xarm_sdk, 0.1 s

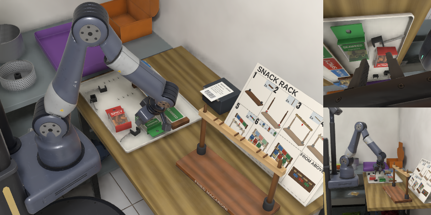R 352 -101 100, -2 53 -85, -100 -8 -3, 37. Base. Camera -328 -943 1121, 50 55 -67, 74 -68 0
arm.set_servo_cartesian([351.7, -101.3, 100.1, -178.0, 32.3, -84.4])
arm.set_gripper_position(286)
base.move(0.0, 0.0, 0.0)

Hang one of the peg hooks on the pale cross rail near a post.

arm.set_servo_cartesian([347.2, -87.0, 83.7, -179.8, 34.0, -84.9])
